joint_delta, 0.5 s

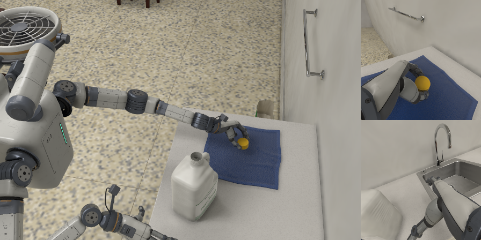R joints 23 60 -29 129 23 -58 111, 496 -169 165, 50 61 -61, 80 -60 6, 96, tips 15 -36 106, 21 130 107, 4 130 108, -13 130 105, -31 125 83. L joints 67 27 -66 37 24 -39 114, 725 318 68, 65 -27 -71, -38 -93 1, 41, tips 15 -19 124, 23 -74 126, 6 -75 125, -10 -43 56, -22 -41 51. Torso joints 639. Camera 680 -749 1234, -14 69 -71, 98 20 0

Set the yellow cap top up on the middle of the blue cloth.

R518505502505520487496500t500501500i500500500m500500500r500501500l500501500 L507510497521508484498485t501479495i499509498m500512496r500500500l501501500 T450
